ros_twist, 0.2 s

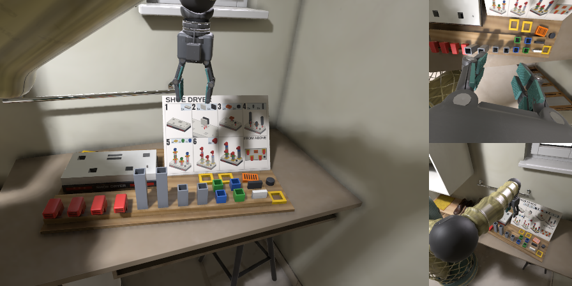R 677 -317 396, -1 1 -100, 26 -96 -1, 62. Camera 72 -561 633, 83 24 -51, 32 -95 6

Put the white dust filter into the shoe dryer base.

twist: {linear: {x: 0.037, y: -0.184, z: -0.151}, angular: {x: 0.00, y: -0.02, z: 0.24}}
gripper: {position: 0.062}
